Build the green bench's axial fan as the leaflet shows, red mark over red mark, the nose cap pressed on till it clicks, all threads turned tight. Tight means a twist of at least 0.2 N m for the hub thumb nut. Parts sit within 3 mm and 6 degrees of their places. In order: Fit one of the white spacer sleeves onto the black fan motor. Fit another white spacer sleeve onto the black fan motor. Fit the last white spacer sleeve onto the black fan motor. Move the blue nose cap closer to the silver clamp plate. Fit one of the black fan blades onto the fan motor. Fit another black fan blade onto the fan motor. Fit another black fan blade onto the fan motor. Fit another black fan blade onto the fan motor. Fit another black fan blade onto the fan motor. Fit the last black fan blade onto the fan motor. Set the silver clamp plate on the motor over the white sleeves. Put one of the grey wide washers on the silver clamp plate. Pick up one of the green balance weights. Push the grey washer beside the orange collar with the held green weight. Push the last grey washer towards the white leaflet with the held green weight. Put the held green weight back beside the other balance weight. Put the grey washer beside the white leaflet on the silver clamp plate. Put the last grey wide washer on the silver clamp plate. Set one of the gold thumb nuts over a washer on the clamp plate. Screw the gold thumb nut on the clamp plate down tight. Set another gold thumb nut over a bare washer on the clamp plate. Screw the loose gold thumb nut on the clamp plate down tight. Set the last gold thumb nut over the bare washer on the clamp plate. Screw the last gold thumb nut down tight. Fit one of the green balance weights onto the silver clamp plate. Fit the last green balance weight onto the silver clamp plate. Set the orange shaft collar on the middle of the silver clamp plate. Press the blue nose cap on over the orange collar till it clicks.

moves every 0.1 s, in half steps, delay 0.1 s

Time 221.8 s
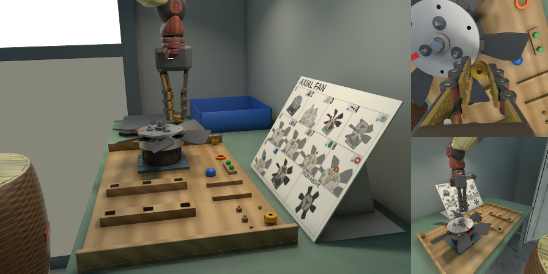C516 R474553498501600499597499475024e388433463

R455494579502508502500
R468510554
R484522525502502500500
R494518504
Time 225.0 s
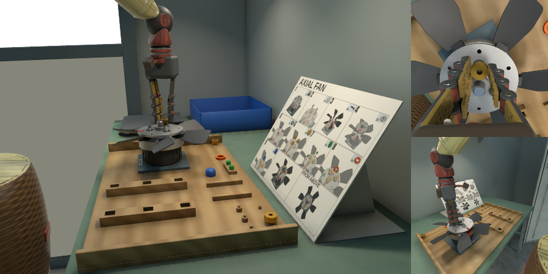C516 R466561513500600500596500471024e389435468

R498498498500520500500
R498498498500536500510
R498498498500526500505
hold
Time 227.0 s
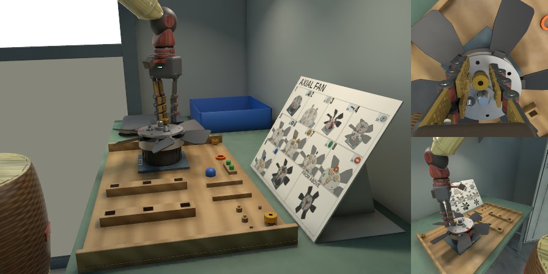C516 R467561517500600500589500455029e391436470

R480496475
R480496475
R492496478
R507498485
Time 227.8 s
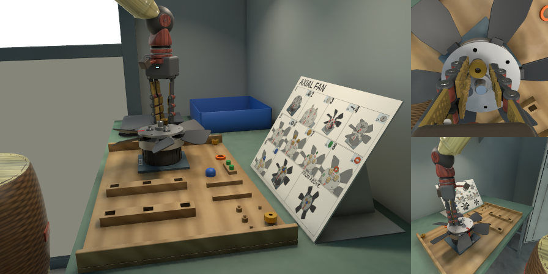C516 R467561513500600500589500455029e390436469

R499496512
R482494495
R475496482
R480496477
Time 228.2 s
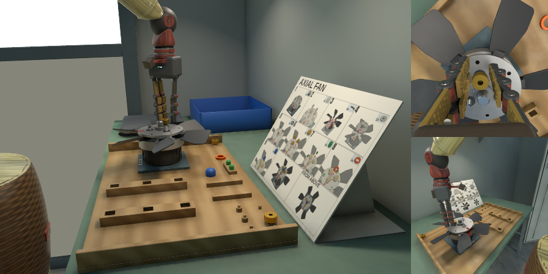C516 R467561517500600500589500455030e390435469

R480496475
R482496475
R492498478
R507498487
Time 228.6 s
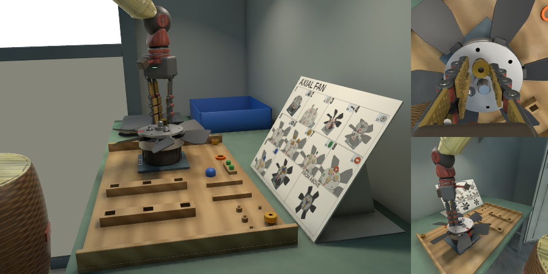C516 R465561512501600500589499455029e387434467

R516498505
R520498523
R520498533
R516498531
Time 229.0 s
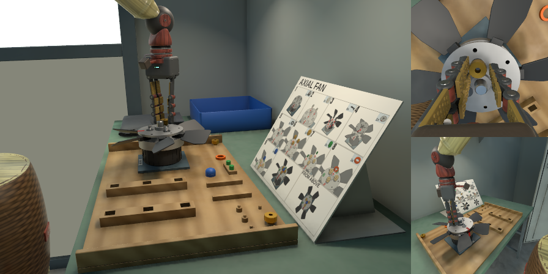C516 R467561513500600500589500455029e390435469

R499496514
R481496493
R475496482
R480494477
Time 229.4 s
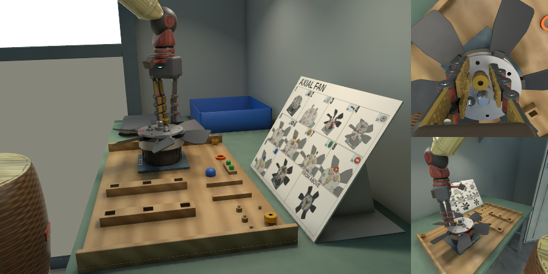C516 R467561517500600500589500455029e391436470

R480496475
R482496475
R492498478
R505498486
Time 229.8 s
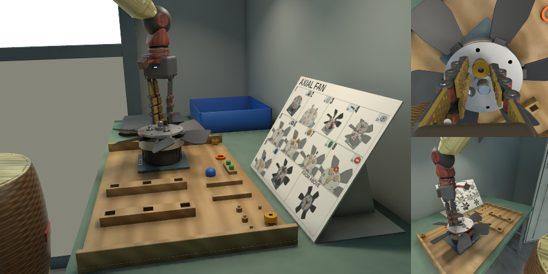C516 R465561512501600500589499455029e387434467

R516498505
R520498523
R520498533
R518498531
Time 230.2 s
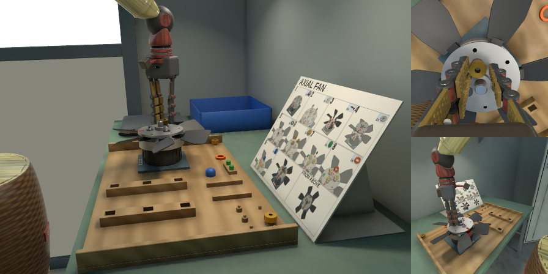C516 R467561513500600500589500455029e390435469

R513496517
R506496504
R502496498
hold
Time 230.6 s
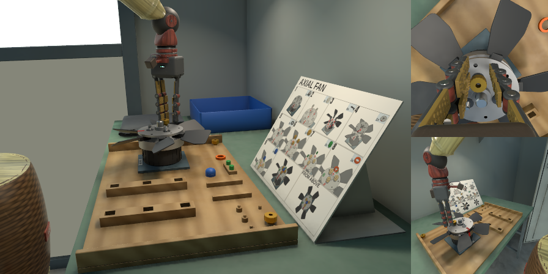C516 R469561518499600500589500455029e393437471

R500496496
R487496491
R475496484
R475496480
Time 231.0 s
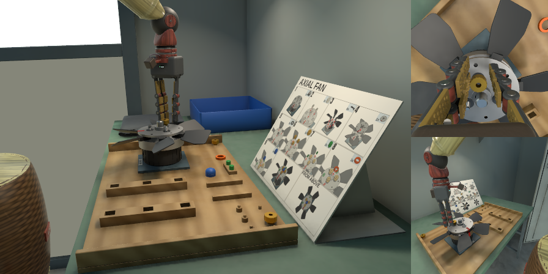C516 R469561518500600500589500455029e392437471

R480496477
R480498475
R480498475500502502500
R494498478
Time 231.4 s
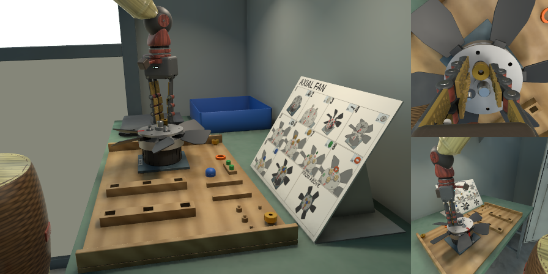C516 R465561513501600500589499455029e388434468

R507498485
R516496505
R520498523
R522498533
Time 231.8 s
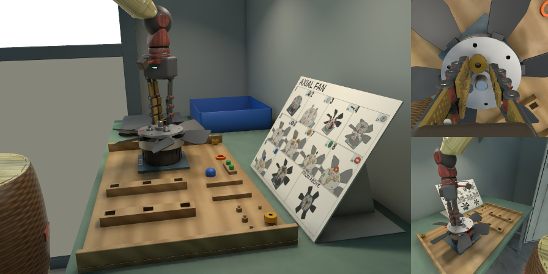C516 R466561511500600500589500454029e389435468

R516498531
R499496514
R481494493
R475494482
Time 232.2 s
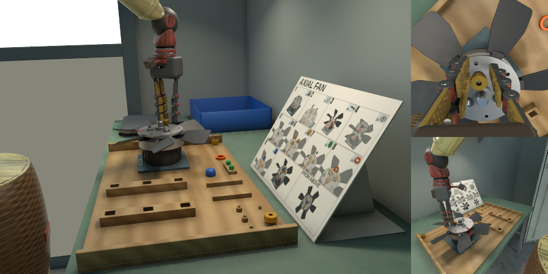C516 R469561517499600500589500454029e392437471

R480496477
R480498475
R482498475
R492498478
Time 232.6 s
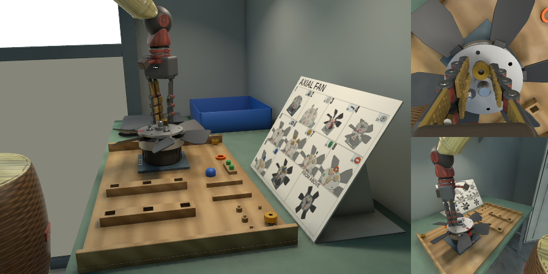C516 R465561513501600500589499454030e387434467

R507498487
R519498507
R522498523
R522498533
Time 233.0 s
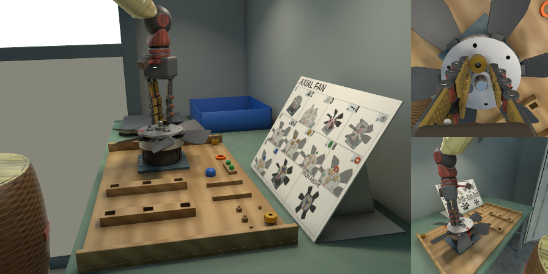C516 R466561511500600500589500454030e389435468

R516496529
R499496512
R481496493
R475494482
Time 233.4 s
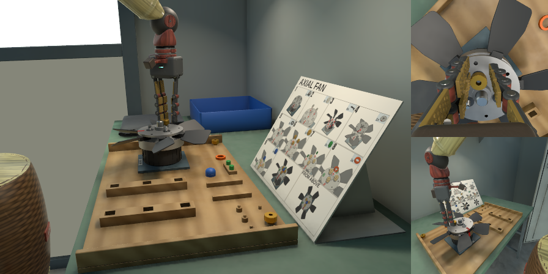C516 R469561517499600500589500454029e392436471

R481494479
R480496477
R482498475
R494498478
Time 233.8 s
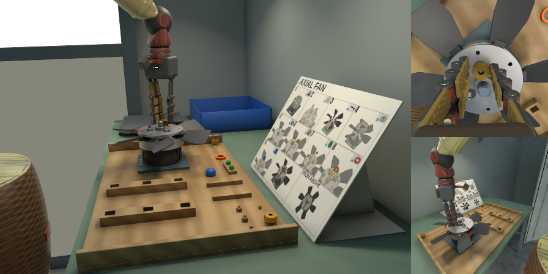C516 R465561513501600500589499454030e388434468

R507498485
R519496507
R520498525
R522498533
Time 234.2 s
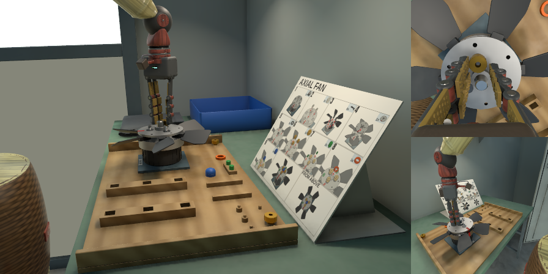C516 R466561512500600500589500454029e390435469

R516498529
R499496512
R482496495
R475496482
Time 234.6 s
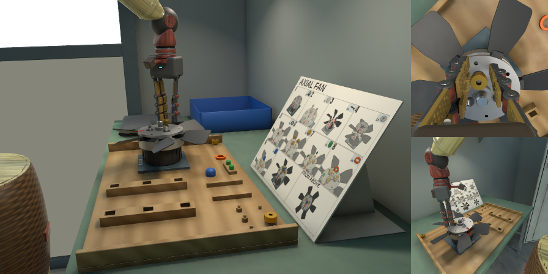C516 R469561517499600500589501454029e392437471

R480494477
R480496475
R482496475
R492498478
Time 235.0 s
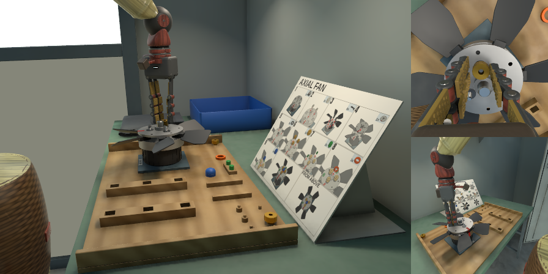C516 R466561513501600501589499454030e388434468

R507496487
R519498507
R522498523
R522498533
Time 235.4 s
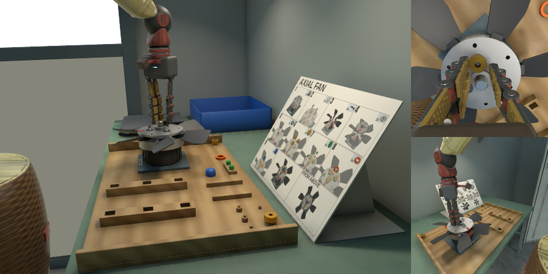C516 R466561511500600500589500454030e389435468

R518498531
R513498517
R506496504
hold
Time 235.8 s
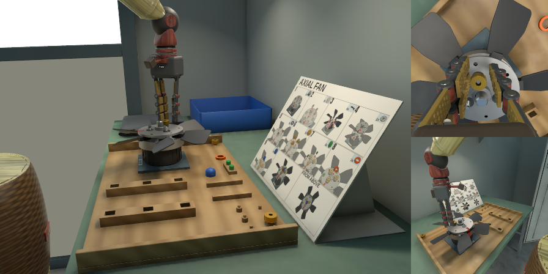C516 R469561518499600500589501454030e393437471

hold
R487496493
R475496486
R475496482
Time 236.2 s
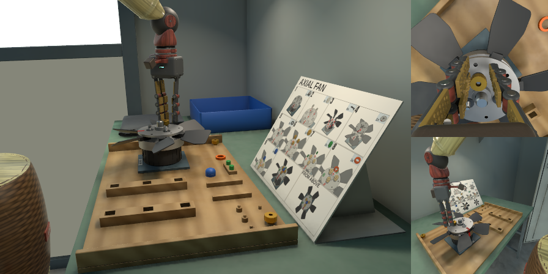C516 R468561517500600500589500454029e391436470

R481494479
R480496475
R482496475
R492496478
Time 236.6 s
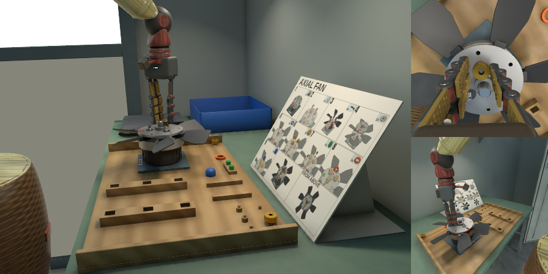C516 R466561513501600501589499454030e388434468

R507496485
R518498505
R520500523
R520498533
